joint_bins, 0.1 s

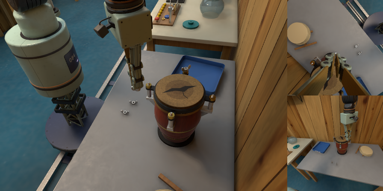R joints 36 28 117 1 34 -67, 564 -385 1025, 2 -1 -100, -50 86 -2, 3. Torso joints 143. Base. Camera 678 -870 1470, -13 68 -72, 99 13 -7

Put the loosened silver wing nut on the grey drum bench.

128 125 141 126 117 144 0 128 128 128 128
